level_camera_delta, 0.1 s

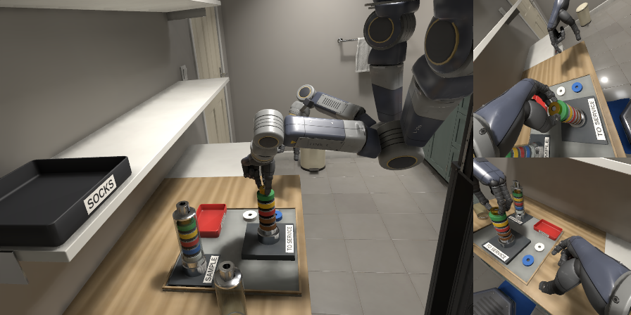R 119 451 994, 3 91 -42, -100 0 -6, 44, tips 15 7 125, 16 87 126, 6 44 74, -10 40 66, -21 39 60. L 35 429 765, 0 100 0, 24 0 -97, 22, tips 15 -28 124, 23 -66 125, 5 -65 125, -10 -41 62, -21 -40 56. Base. Camera 632, -4 40 92, 99 10 0

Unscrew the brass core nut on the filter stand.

R500500500t500500500i500500500m501500500r500500500l500500499 L500499500500446500485t505467486i498517494m501516493r500500497l500500499 B500500500
